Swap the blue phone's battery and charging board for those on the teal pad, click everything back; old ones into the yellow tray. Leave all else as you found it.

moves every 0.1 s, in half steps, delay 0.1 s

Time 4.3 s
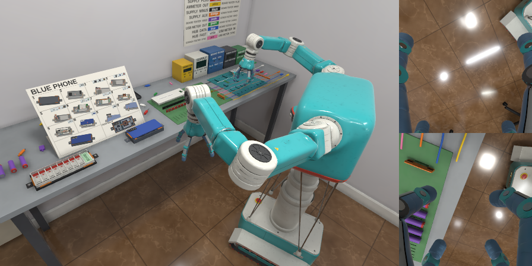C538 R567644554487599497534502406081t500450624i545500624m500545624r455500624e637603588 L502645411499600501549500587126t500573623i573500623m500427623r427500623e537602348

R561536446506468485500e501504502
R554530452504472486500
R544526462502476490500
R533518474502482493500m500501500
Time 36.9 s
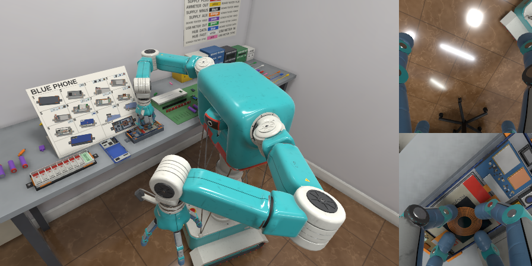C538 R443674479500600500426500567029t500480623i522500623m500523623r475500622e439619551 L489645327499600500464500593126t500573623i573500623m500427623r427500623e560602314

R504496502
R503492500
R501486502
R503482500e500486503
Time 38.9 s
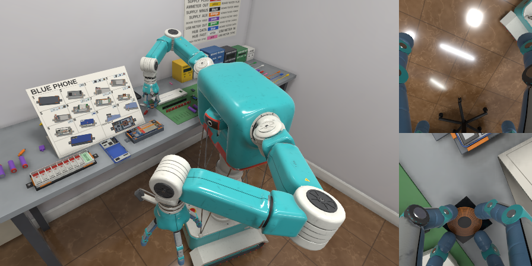C538 R444665517500600500413500549029t500480623i522500623m500523623r475500622e468599584 L489645327499600500464500593126t500573623i573500623m500427623r427500623e560602314

R477498608503482500500
R473498607501482502500
R470498606500482500500
R467502606500482500500e539482504
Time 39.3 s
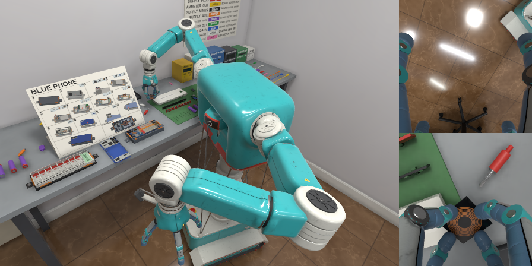C538 R439665540500600500407500538029t500480623i522500623m500523623r475500622e486588589 L489645327499600500464500593126t500573623i573500623m500427623r427500623e560602314

R466508604500484500500e524494504
R465518600501484502500
R467530593501484502500
R475544574500488500500
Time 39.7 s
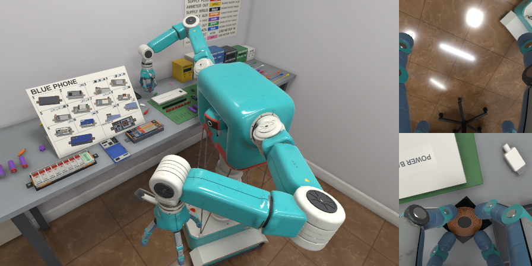C538 R431667562500600499404500526029t500480623i522500623m500523623r475500622e491585590 L489645327499600500464500593126t500573623i573500623m500427623r427500623e560602314

R482552551500492500500
R492546525
R498534507503498500500
R501520502
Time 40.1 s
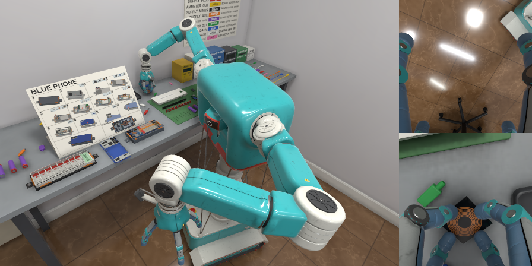C538 R427678574501600499402501520029t500480623i522500623m500523623r475500622e488589590 L489645327499600500464500593126t500573623i573500623m500427623r427500623e560602314

R500510500
R500506500
R500504500
R501504502
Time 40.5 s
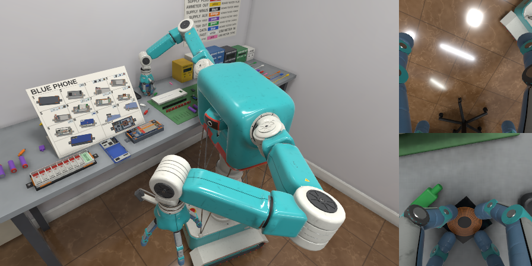C538 R427681574501600500402501520029t500480623i521500623m500523623r475500622e486590590 L489645327499600500464500593126t500573623i573500623m500427623r427500623e560602314

hold
hold
R500498500
hold
hold
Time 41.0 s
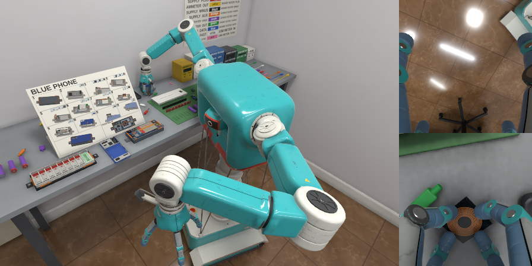C538 R427681574501600500402501520029t500480623i521500623m500523623r475500622e486590590 L489645327499600500464500593126t500573623i573500623m500427623r427500623e560602314

hold
Rm500494498
Rt500503499i497500499m500495499r503500499
Rt500498500i501500500m500500499r501500500
Rt500494500i505500500m500504500r498500501
Rt500492500i506500500m500505500r497500500
Rt500492500i507500500m500506500r496500500
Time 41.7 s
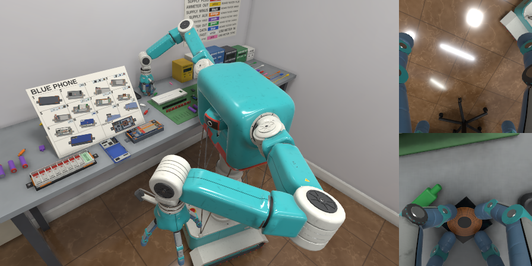C538 R427681574501600500402501520031t500479623i522500623m500523623r475500623e486590590 L489645327499600500464500593126t500573623i573500623m500427623r427500623e560602314

Rt500496500m500504500r496500500
R501498502i502500500m500501500
Rr497500500
R501494502t500503499i495500499m500495499r504500499
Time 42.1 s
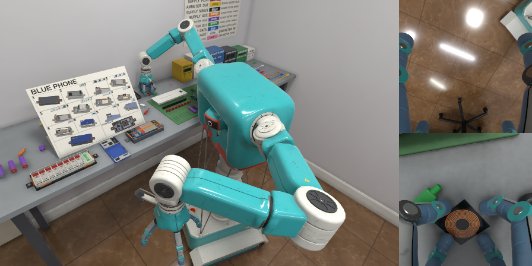C538 R427681574501600500402501520043t500472623i528500623m500528623r472500623e486590590 L489645327499600500464500593126t500573623i573500623m500427623r427500623e560602314

R503490500498500501500r505500499
R502482499r506500499
R502474499t500499501i503500501m500503501r499500501
R500466500i504500501
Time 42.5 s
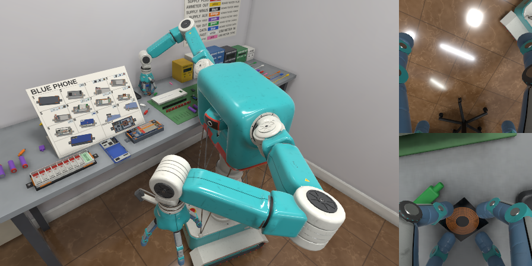C538 R427679574500600500402500520036t500474622i524500622m500524622r476500622e487589590 L489645327499600500464500593126t500573623i573500623m500427623r427500623e560602314

R501458502
R501458502
R502468499
R500482500
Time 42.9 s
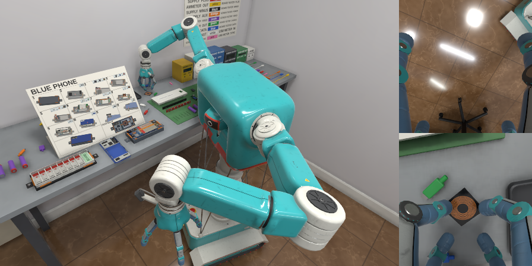C538 R427671574500600500402500520042t500472623i527500623m500528623r473500623e490586590 L489645327499600500464500593126t500573623i573500623m500427623r427500623e560602314

R501492502
hold
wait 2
Rt500496501i506500502m500503501r494500502
Rt500485504i521500505m500513503r475500503
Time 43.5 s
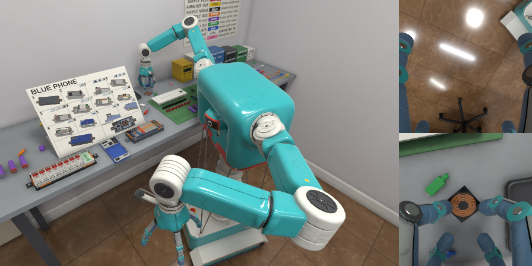C538 R427670574500600499402500520042t500472623i528500623m500528623r473500623e491586590 L489645327499600500464500593126t500573623i573500623m500427623r427500623e560602314

Rt500469504i549500497m500528504r451500497
Rt500467501i557500488m500538500r443500488
Rt500473498i543500486m500529499
Rt500483496i523500489m500519496
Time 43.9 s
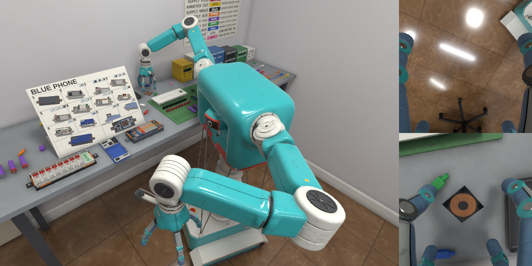C538 R427670574500600499402500520092t500446628i567500625m500551628r432500624e491586590 L489645327499600500464500593126t500573623i573500623m500427623r427500623e560602314

Rt500490497i511500493m500511497r489500492
Rt500494498i508500494r492500493
Rt500499499i507500494m500502499r493500495
R502488496t500511499m500491499
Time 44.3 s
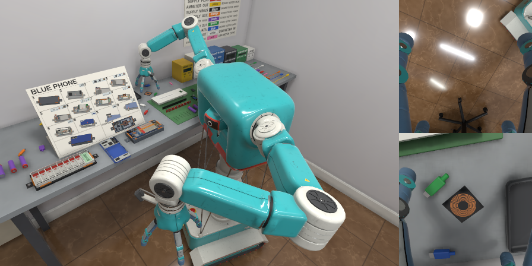C538 R427670574500600499402500520126t500429624i592500612m500571624r408500612e491586590 L489645327499600500464500593126t500573623i573500623m500427623r427500623e560602314

R504474492m500489500
R512462473500502500500t500511499m500490499
R523458448500506500500t500508499m500490499
R531458427500508500500t500506500m500490499
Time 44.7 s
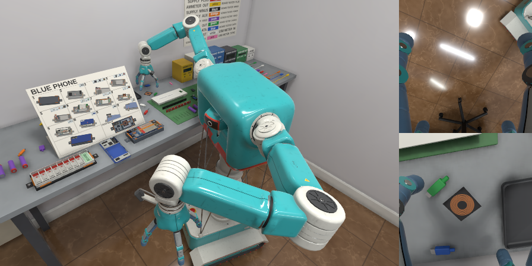C538 R428665571500600500402500520108t500440623i596500608m500561624r403500608e492584590 L489645327499600500464500593126t500573623i573500623m500427623r427500623e560602314

R536460414500510500500t500505500m500489500
R538462410500510500500t500505500m500488500
R536464407498510501500t500506500m500487500
R535466406497510500500t500507500m500488500
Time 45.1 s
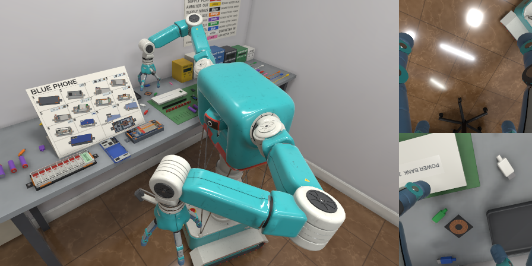C538 R435657554500600500404500527090t500447623i596500608m500550623r404500608e494582589 L489645327499600500464500593126t500573623i573500623m500427623r427500623e560602314

R535466406499512498500t500508500m500488500
R533468404499512498500t500508500m500488500
R531472401499512498500t500508500m500488500
R527478399499514498500t500511500m500488500
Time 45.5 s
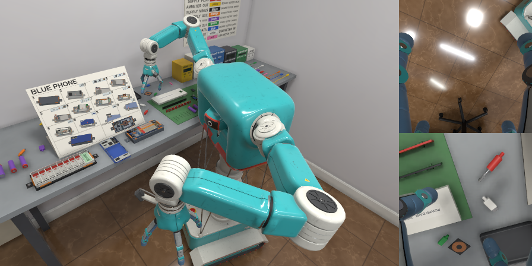C538 R442650533500600500406500535067t500455623i596500608m500536623r404500608e487586589 L489645327499600500464500593126t500573623i573500623m500427623r427500623e560602314

R521484398499516498500t500512500m500488500e393554463
R516490398500518500500t500512500m500495500e385554443
R513494395500518500500t500512500m500495500
R512498393499518498500t500509500m500499500
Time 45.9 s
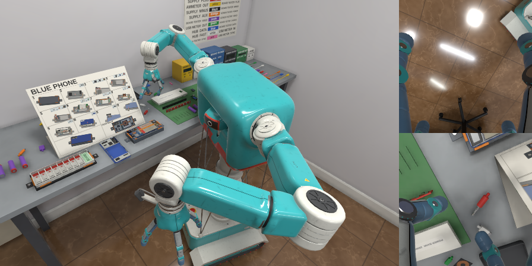C538 R447647511500600500411500545041t500468623i596500608m500523623r404500608e465597581 L489645327499600500464500593126t500573623i573500623m500427623r427500623e560602314

R510498394500518500500t500502499i499500501m500492498r502500502
R511498396500518500500t500503500i500500501m500498500r501500500
R511498396498518501500t500502499m500496498r501500501
R511498396498518501500t500499501m500502501r500500499
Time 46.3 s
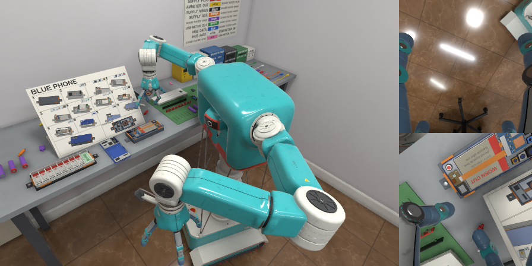C538 R449647488500600501417500556030t500475623i596500608m500519622r404500609e444605559 L489645327499600500464500593126t500573623i573500623m500427623r427500623e560602314

R511498396500518500500t500499500m500501500
R496514416499518498500t500502499i497500502m500497499r500500499
R476536445497516500500t500503500i500500499m500501500r497500498
R456556484498512501500t500503499i499500501m500496499r498500498
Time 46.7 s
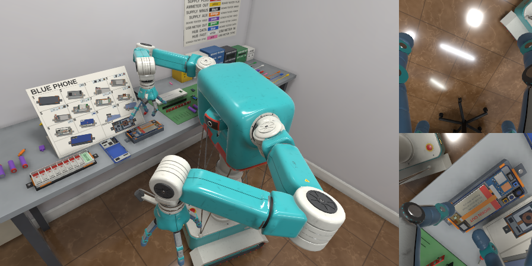C538 R450648467500600501426499567029t500476623i596500609m500519622r407500611e435607536 L489645326499600500464500593126t500573623i573500623m500427623r427500623e560602314

R447566514498508501500i498500502r499500499
R450566527498506501500t500499501i501500500m500502501r498500498
R457560527500504500500t500500501i501500499m500504501r497500497
R473548517r494500495
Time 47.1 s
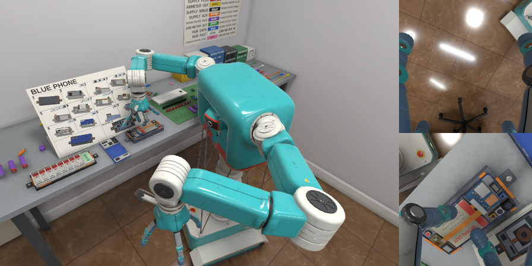C538 R439662467500600500431500572024t500479622i594500610m500516622r409500613e435615539 L489645327499600500464500593126t500573623i573500623m500427623r427500623e560602314

R489536509
R498520504
Rr498500498
hold
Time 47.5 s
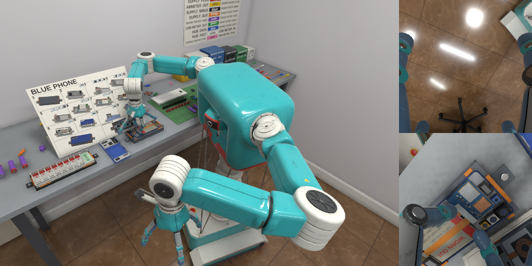C538 R435671470500600500431500573028t500479623i596500609m500521623r404500609e436620541 L489645327499600500464500593126t500573623i573500623m500427623r427500623e560602314

hold
R501502502498502501500
R500508500
R502512499
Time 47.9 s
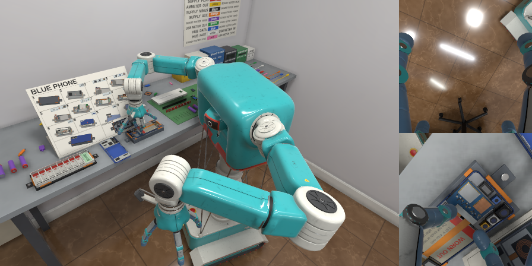C538 R435671470500600500432500573028t500479623i596500608m500521623r404500609e436620542 L489645327499600500464500593126t500573623i573500623m500427623r427500623e560602314

R502510499
R503508500
R501506502
R501506502
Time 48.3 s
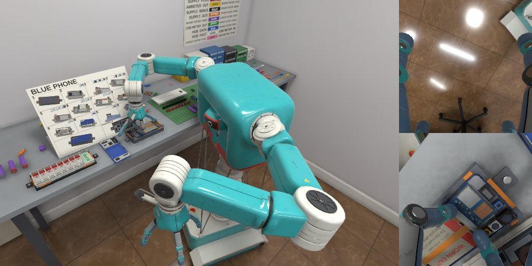C538 R435674470500600500432500573028t500479623i596500608m500521623r404500608e436621542 L489645327499600500464500593126t500573623i573500623m500427623r427500623e560602314

R501506502
hold
Rm500500501
Rt500504501m500497501
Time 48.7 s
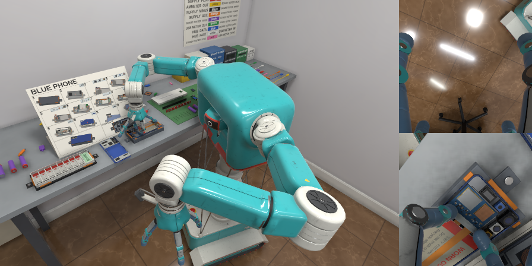C538 R435675470500600500432500573028t500479623i596500608m500521623r404500608e436622542 L489645327499600500464500593126t500573623i573500623m500427623r427500623e560602314

Rt500504500m500496500
Rt500505500m500495500
Rt500506500m500494500
Rt500501500
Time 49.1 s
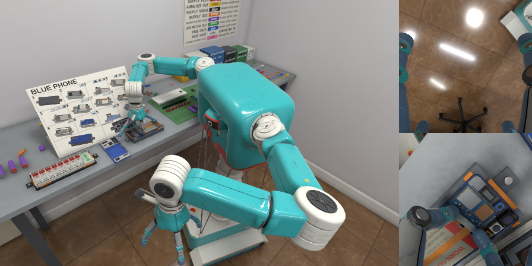C538 R435675470500600500432500573025t500482624i596500608m500520623r404500608e436622542 L489645327499600500464500593126t500573623i573500623m500427623r427500623e560602314

Rm500494499
Rt500506497m500493497
Rt500511496i497500503m500486494r504500503
Rt500515493i495500504m500480490r505500504
Rt500514493m500480489r505500504
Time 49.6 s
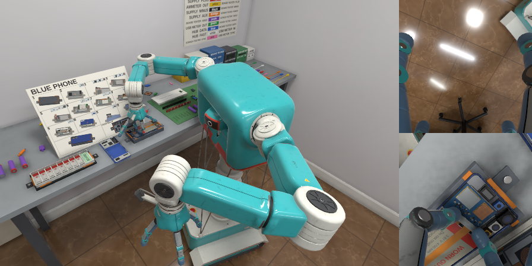C538 R435675470499600500432500573021t500484623i596500609m500519624r404500609e436622542 L489645327499600500464500593126t500573623i573500623m500427623r427500623e560603314

Ri495500504r505500504
R503504500i495500504m500480490r505500504
R503500500i495500504r505500504
R503498500i494500504r506500504
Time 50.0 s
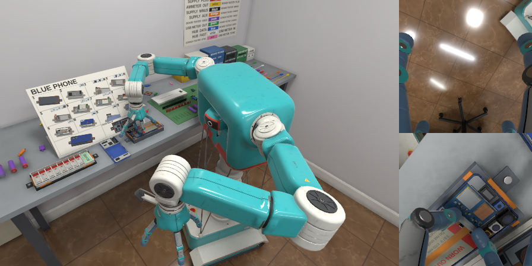C538 R435675470499600500432500573020t500485623i590500613m500519623r410500614e436622542 L489645327499600500464500593126t500573623i573500623m500427623r427500623e560603314

R503496500i494500504r506500504
R503492500i494500504r506500504
R503488500i494500503r506500503
R501484502
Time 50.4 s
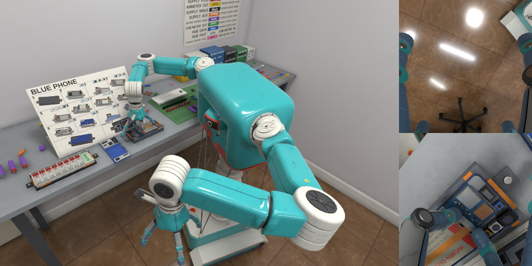C538 R435675470500600500432500573020t500485623i584500618m500519624r416500618e436622542 L489645327499600500464500593126t500573623i573500623m500427623r427500623e560603314

R500484500
R500482500i497500501r504500502
R503480500i496500502
hold
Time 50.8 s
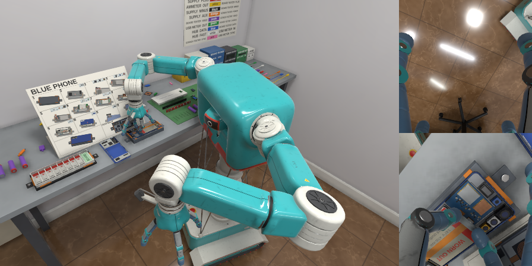C538 R435671470500600500432500573020t500485623i579500620m500519624r421500620e436620542 L489645327499600500464500593126t500573623i573500623m500427623r427500623e560602314

hold
R500498500
hold
R501494502
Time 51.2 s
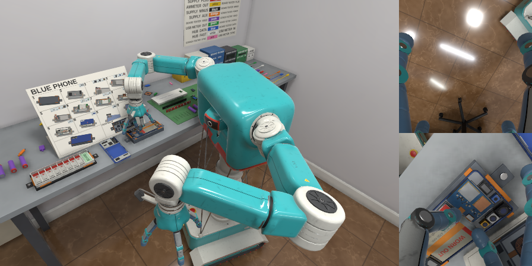C538 R435670470500600500432500573020t500485623i575500622m500519624r424500622e436619542 L489645327499600500464500593126t500573623i573500623m500427623r427500623e560602314

R501480502
R501462504500502500500
R500438513
R500418523500504500500e507448518
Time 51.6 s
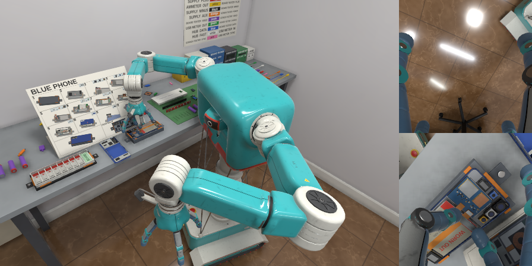C538 R435666470500600500432500574020t500485623i575500622m500519624r424500622e436618542 L489645327499600500464500593126t500573623i573500623m500427623r427500623e560602314

R501402530e510444525
R502396534500504500500e512448524
R500396538500504500500t500512494m500481491e517446527
R498398540500506500500e524430530
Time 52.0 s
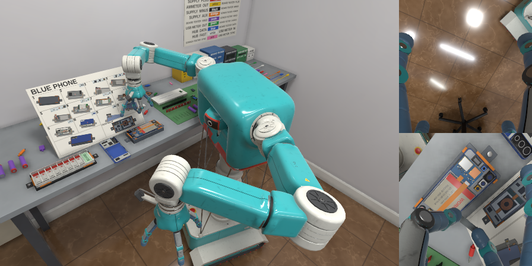C538 R435650475500600500434500575020t500485623i575500622m500519624r424500622e438607547 L489645327499600500464500593126t500573623i573500623m500427623r427500623e560602314

R498398542500506500500e531422529
R499396547500506500500e535428531
R500402554500506500500e538442534
R498408561500508500500e540450537
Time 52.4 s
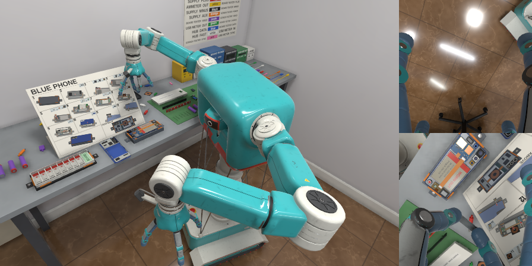C538 R434625485500600499437500578020t500485623i575500622m500519624r424500622e444591554 L489645327499600500464500593126t500573623i573500623m500427623r427500623e560602314

R496424572500510500500e542466543
R496442585502512499500
R495468599502514499500
R494488607501514502500
